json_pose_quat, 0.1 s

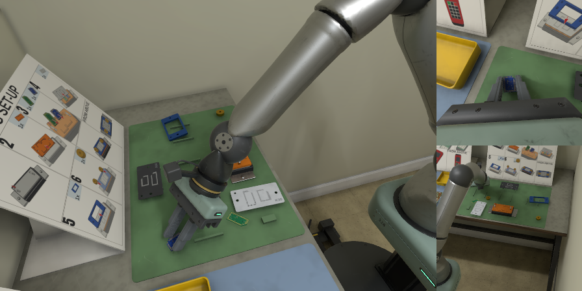R 638 -53 16, 62 25 -75, 38 -93 0, 25. Camera 596 238 498, -15 -73 -67, -97 26 -6
{"arm": {"position": [0.638, -0.053, 0.016], "rotation": [0.069, -0.917, -0.180, -0.350], "gripper": 0.025}}

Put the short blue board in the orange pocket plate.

{"arm": {"position": [0.638, -0.053, 0.019], "rotation": [0.069, -0.917, -0.180, -0.348], "gripper": 0.022}}
